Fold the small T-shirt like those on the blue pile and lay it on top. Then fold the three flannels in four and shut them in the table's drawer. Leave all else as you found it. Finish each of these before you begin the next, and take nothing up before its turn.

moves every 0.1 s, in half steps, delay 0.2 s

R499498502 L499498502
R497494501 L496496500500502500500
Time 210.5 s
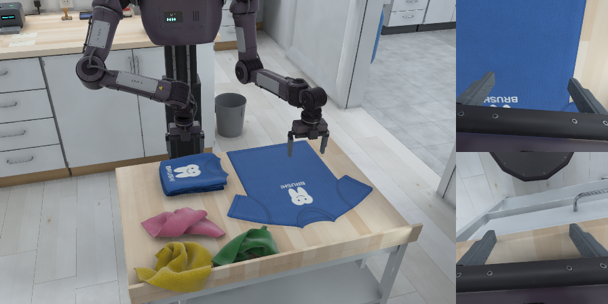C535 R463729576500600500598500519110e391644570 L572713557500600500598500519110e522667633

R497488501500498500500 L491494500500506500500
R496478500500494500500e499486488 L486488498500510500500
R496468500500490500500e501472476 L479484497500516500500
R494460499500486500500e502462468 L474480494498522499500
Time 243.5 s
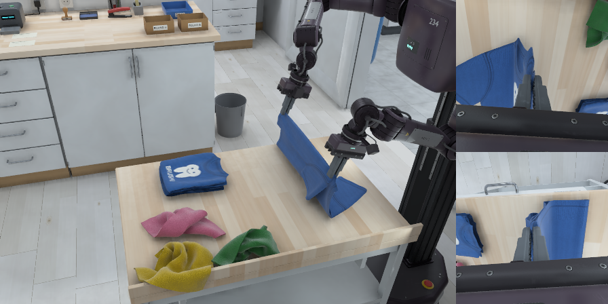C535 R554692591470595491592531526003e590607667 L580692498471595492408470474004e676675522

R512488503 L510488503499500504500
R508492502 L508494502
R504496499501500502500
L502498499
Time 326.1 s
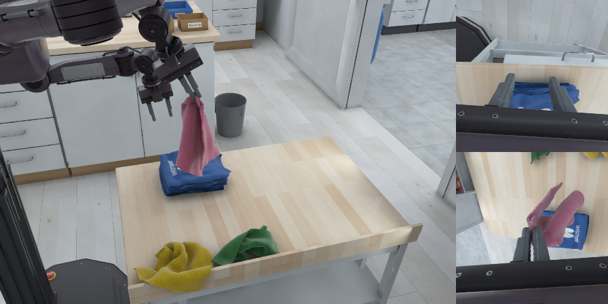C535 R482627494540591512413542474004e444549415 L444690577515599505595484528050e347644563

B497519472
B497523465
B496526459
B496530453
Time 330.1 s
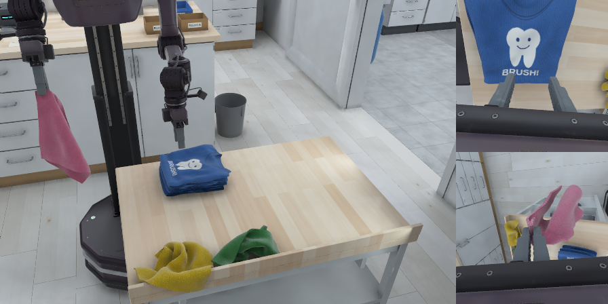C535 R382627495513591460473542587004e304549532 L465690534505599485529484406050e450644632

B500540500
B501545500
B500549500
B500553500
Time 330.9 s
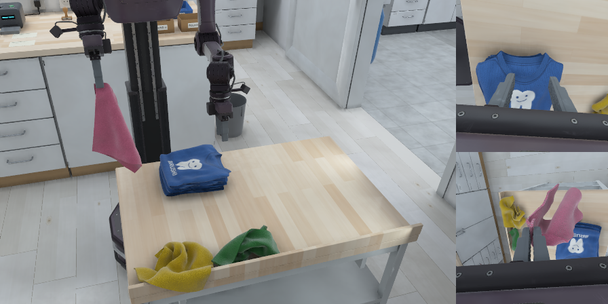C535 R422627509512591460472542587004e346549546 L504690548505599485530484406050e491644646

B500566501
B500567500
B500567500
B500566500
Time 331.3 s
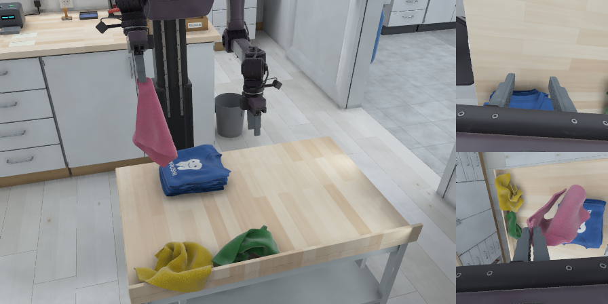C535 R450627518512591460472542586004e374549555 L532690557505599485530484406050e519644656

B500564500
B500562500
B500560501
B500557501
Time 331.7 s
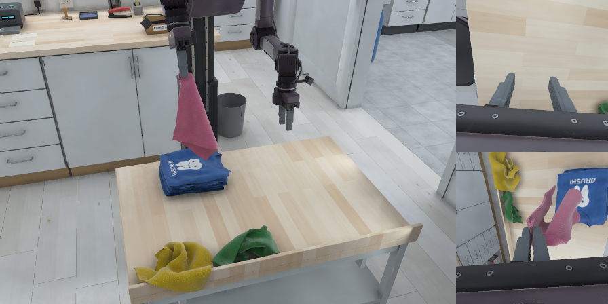C535 R477627528512591460472542586004e401549564 L559690567505599485530484406050e546644665

B500553500
B500548500
B500543500
B500537500
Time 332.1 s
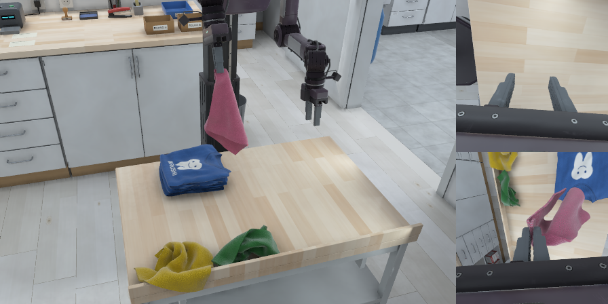C535 R498627535512591460472542586004e418549570 L580690574505599485530484406050e563644671

B500532500
B500526500
L496498501 B500520500
B500513500
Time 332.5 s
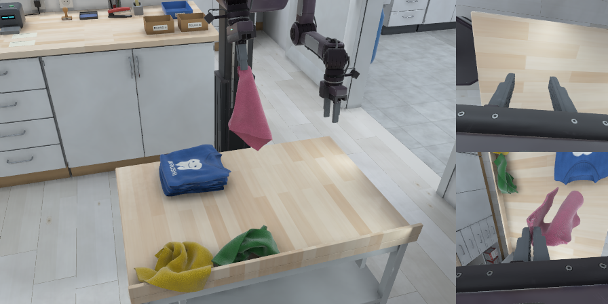C535 R515627540512591460472542586004e434549575 L596690579505599485530484406050e579644676

B500506500
hold
hold
hold
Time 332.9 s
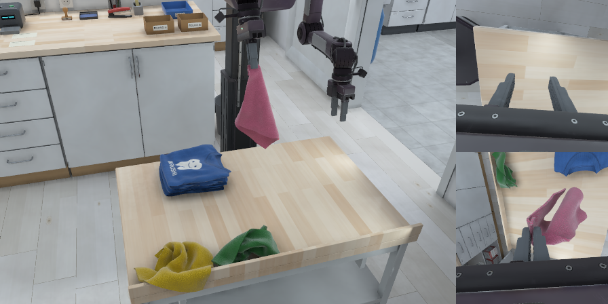C535 R521627542512591460472542586004e440549577 L602690581505599485530484406050e585644678

hold
hold
hold
hold
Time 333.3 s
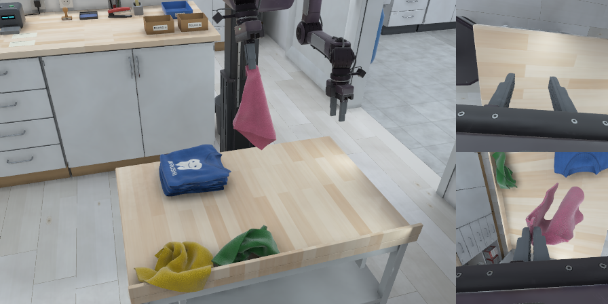C535 R519627542513591460472542586004e440549577 L601690581505599485530484406050e585644678

hold
hold
hold
hold
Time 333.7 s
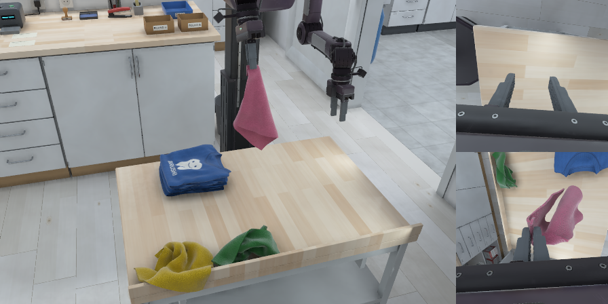C535 R520627542512591460472542586004e440549577 L602690581505599485530484406050e585644678

hold
hold
hold
hold
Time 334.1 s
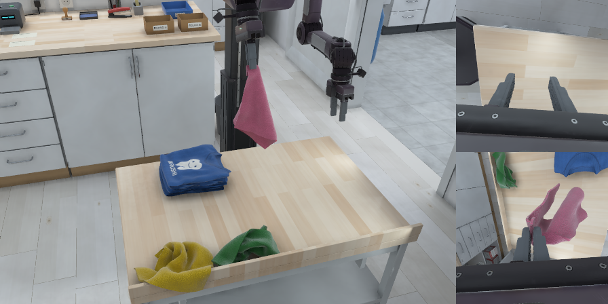C535 R520627542512591460472542586004e440549577 L602690581505599485530484406050e585644678

hold
hold
hold
hold
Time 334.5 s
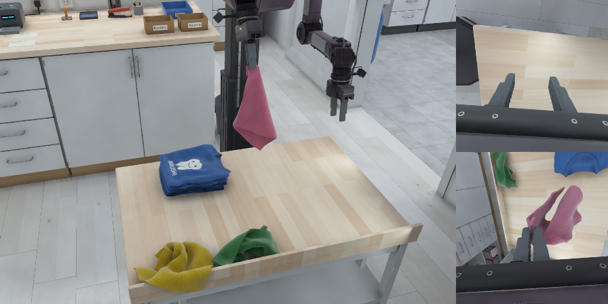C535 R520627542512591460472542586004e440549577 L602690581505599485530484406050e585644678

hold
hold
hold
hold
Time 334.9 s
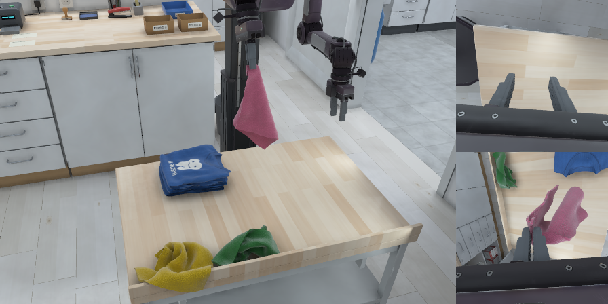C535 R520627542512591460472542586004e440549577 L602690581505599485530484406050e585644678

hold
hold
hold
hold
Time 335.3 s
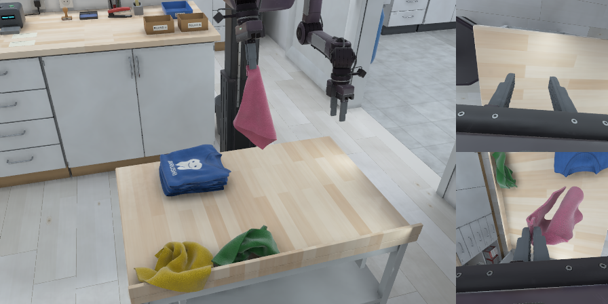C535 R520627542512591460472542586004e440549577 L602690581505599485530484406050e585644678

hold
hold
hold
hold
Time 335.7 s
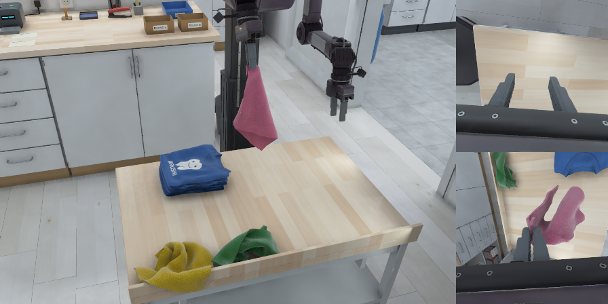C535 R520627542512591460472542586004e440549577 L602690581505599485530484406050e585644678

hold
hold
hold
hold
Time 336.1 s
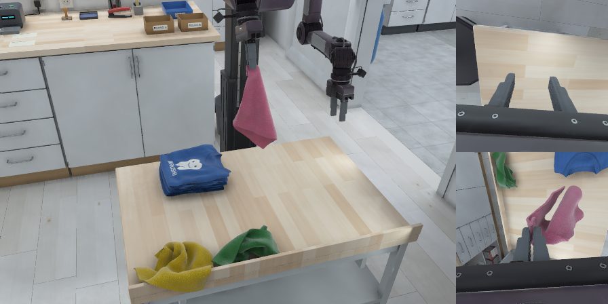C535 R520627542512591460472542586004e440549577 L602690581505599485530484406050e585644678

hold
hold
hold
hold
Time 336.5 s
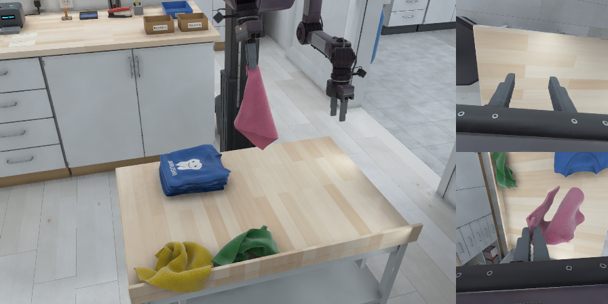C535 R520627542512591460472542586004e440549577 L602690581505599485530484406050e585644678

hold
hold
hold
hold
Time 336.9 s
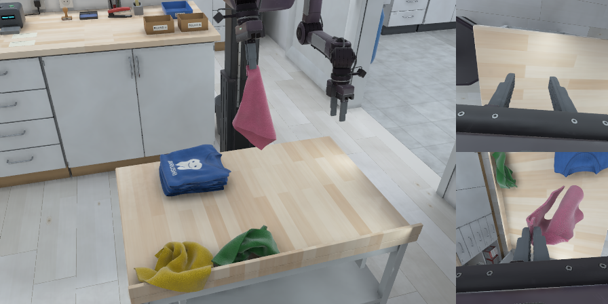C535 R520627542512591460472542586004e440549577 L602690581505599485530484406050e585644678

hold
hold
hold
hold
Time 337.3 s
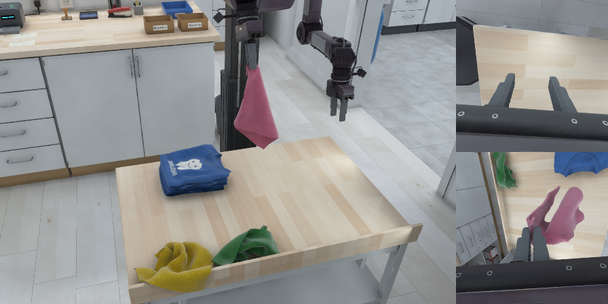C535 R520627542512591460472542586004e440549577 L602690581505599485530484406050e585644678

hold
hold
hold
hold
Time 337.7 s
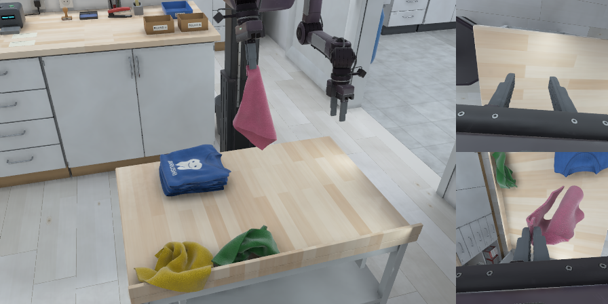C535 R520627542512591460472542586004e440549577 L602690581505599485530484406050e585644678

hold
hold
hold
hold
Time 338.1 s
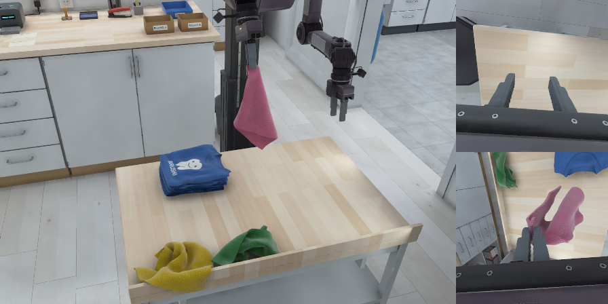C535 R520627542512591460472542586004e440549577 L602690581505599485530484406050e585644678

hold
hold
hold
hold
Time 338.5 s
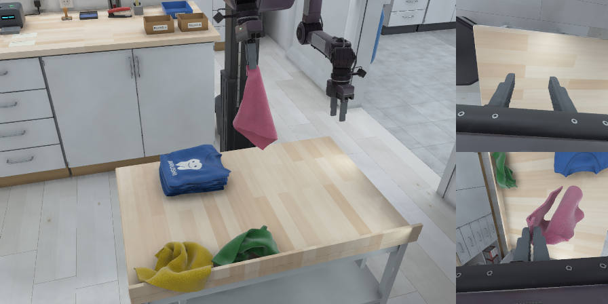C535 R520627542512591460472542586004e440549577 L602690581505599485530484406050e585644678

hold
hold
hold
hold
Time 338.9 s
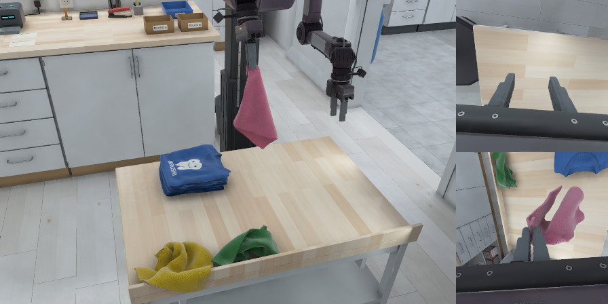C535 R520627542512591460472542586004e440549577 L602690581505599485530484406050e585644678

hold
hold
hold
hold
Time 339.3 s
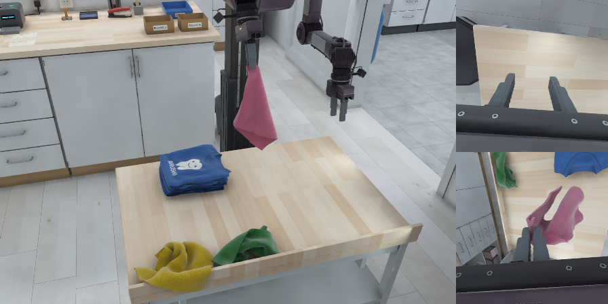C535 R520627542512591460472542586004e440549577 L602690581505599485530484406050e585644678

hold
hold
hold
hold
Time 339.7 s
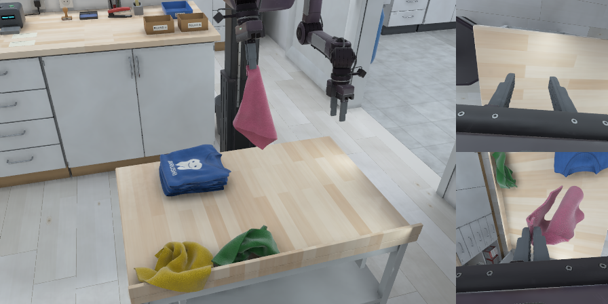C535 R520627542512591460472542586004e440549577 L602690581505599485530484406050e585644678

hold
L499498502
L497498501498502499500
L496496501496506499500
L493496502494508498500
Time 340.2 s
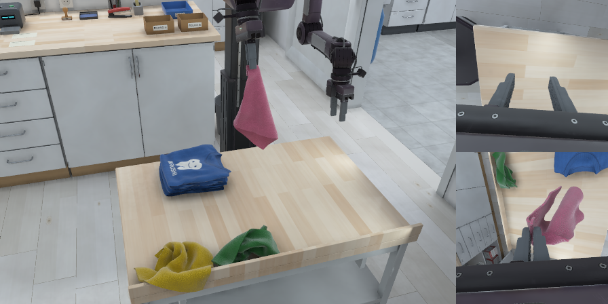C535 R520627542512591460472542586004e440549577 L601690581505599485530484406050e585644679

L490496499493508495500
L488496498493510495500
L487494500493512495500
L484492499489514494500
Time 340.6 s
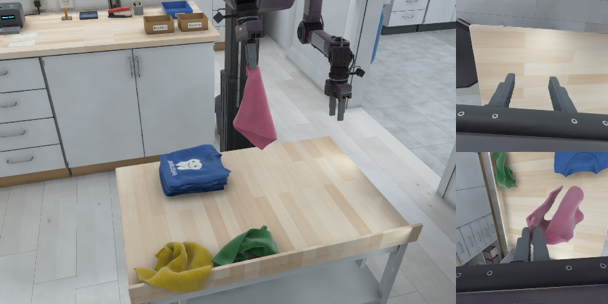C535 R520627542512591460472542586004e440549577 L599689580507598480524479405050e588644681

L482492498487518494500
L480492497487518494500
L478490497487520494500
L476490496486522493500
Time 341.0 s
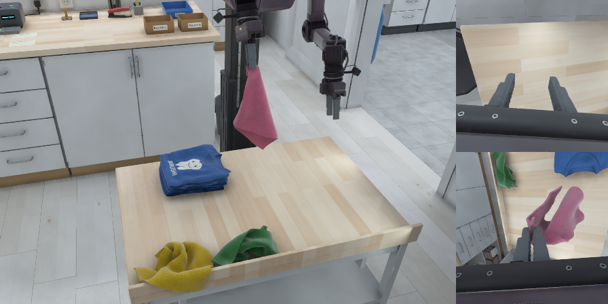C535 R520627542512591460472542586004e440549577 L596688580508596473513472405050e592643684

L475490493484522492500
L472490495484524490500
L470488494484526490500
L468486493482526492500
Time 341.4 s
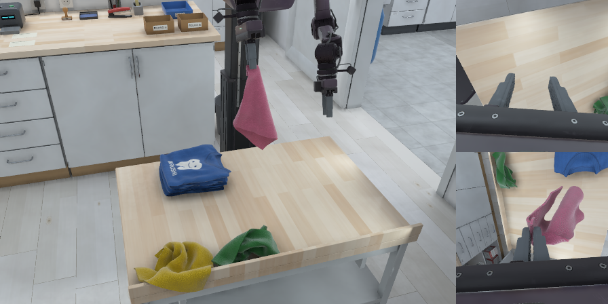C535 R520627542512591460472542586004e440549577 L591686578508592462496462408050e602641688

L466486495482526492500
L466486495482528490500
L464486494481528489500
L463486496481530489500
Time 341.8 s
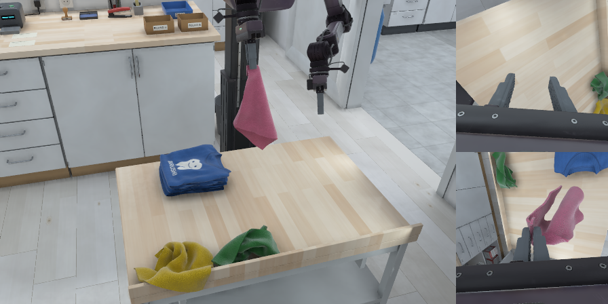C535 R520627542512591460472542586004e440549577 L584683577506586449475452416050e618635687

L463486496481530489500
L461486495481530489500e522486484
L461484495479530488500e515490488
L459484496479530488500
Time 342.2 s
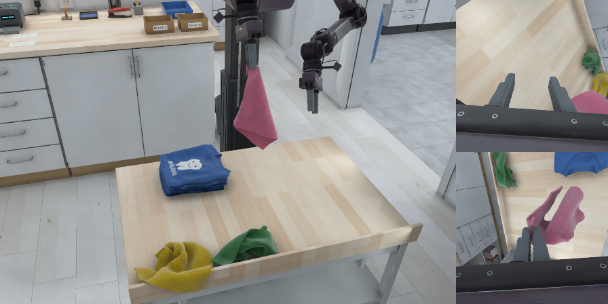C535 R520627542512591460472542586004e440549577 L576681575500577436454444431050e629628683

L460484494479530488500
L459484496481530489500
L461484497481530489500
L461484497481530489500
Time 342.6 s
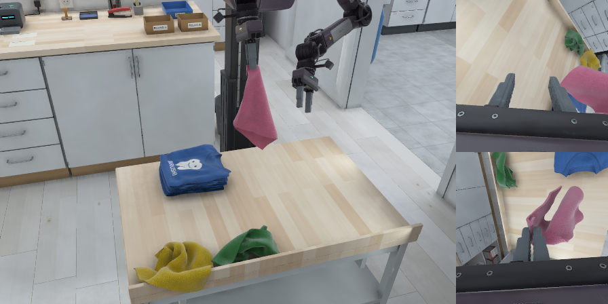C535 R520627542512591460472542586004e440549577 L566677573490566425433440457050e632626679

L461484497481530489500
L461486497481530489500
L463486498481530489500
L463486498480528491500
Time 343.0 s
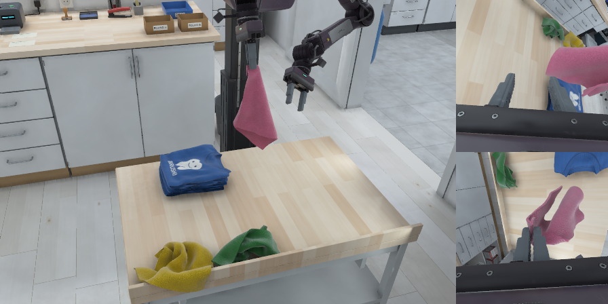C535 R520627542512591460472542586004e440549577 L559674572479557421422441479050e633626678

L464486500482528492500
L464486500482526490500
L466488501484524490500
L466488501484524492500
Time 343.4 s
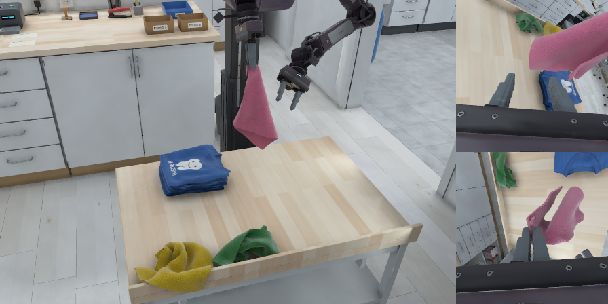C535 R520627542512591460472542586004e440549577 L550671571464546419415447508050e634625674

L468488500484524492500
L472488501486522491500
L474490502488520492500
L474490502487520494500
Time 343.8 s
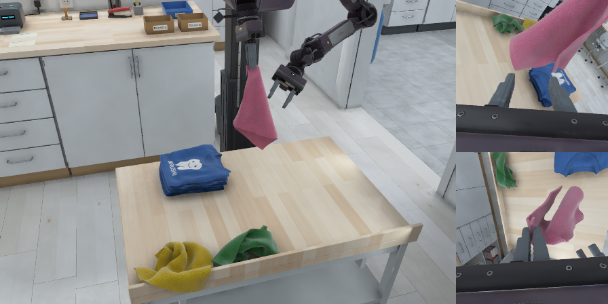C535 R520627542512591460472542586004e440549577 L543669571454540421415454527050e634625672

L476490502487518494500
L480492502489516494500
L482494502491514495500
L484494503493512495500
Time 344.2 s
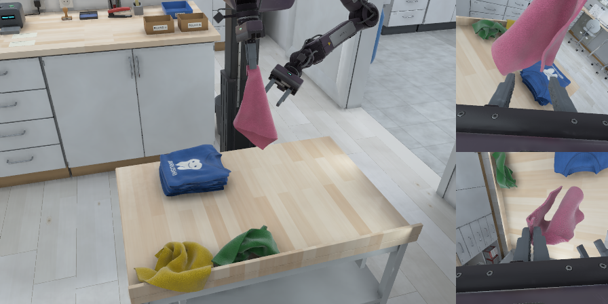C535 R520627542512591460472542586004e440549577 L537667571444535425418464545050e635624668

L489494502495510496500
L491494501494508498500
L493496502496504499500
L495498502498502499500
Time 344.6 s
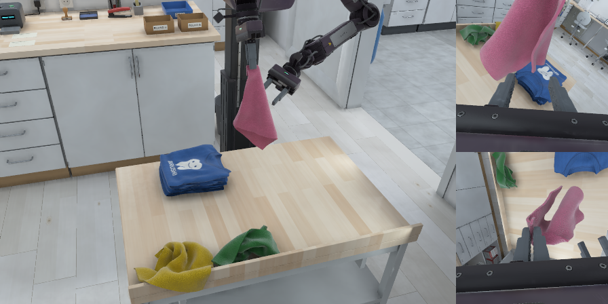C535 R520627542512591460472542586004e440549577 L534666570438534429421469553050e635623666

L497498503498502499500
hold
hold
L498500499
